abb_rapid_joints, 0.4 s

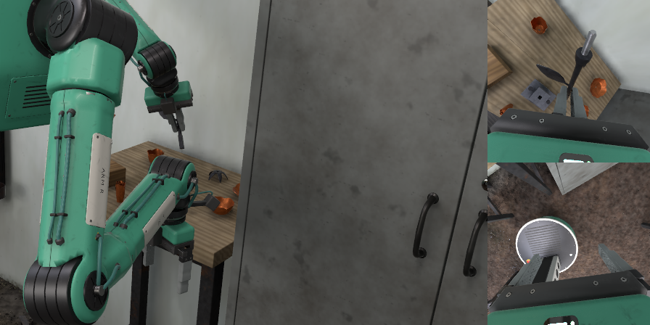R joints -26 29 -18 135 17 -100 33, 248 -246 53, 0 0 -100, 0 -100 0, 110. L joints 88 35 -117 117 -133 73 -32, 546 154 184, 44 11 -89, 72 -63 28, 8. Torso joints 786. Camera -494 -1278 819, 62 69 -38, 77 -63 10
T_ROB_R: MoveAbsJ [-25.8,29.3,-17.9,134.8,16.8,-99.6,32.8], vmax, fine, tool0;
T_ROB_R: g_MoveTo 110.0;
T_ROB_L: MoveAbsJ [88.4,34.9,-117.3,117.2,-133.0,72.9,-32.2], vmax, fine, tool0;
T_ROB_L: g_MoveTo 8.3;
Set_torso [785.7];

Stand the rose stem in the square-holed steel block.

T_ROB_L: MoveAbsJ [86.4,27.4,-125.1,120.4,-145.0,84.1,-31.2], vmax, fine, tool0;
T_ROB_L: g_MoveTo 0.1;
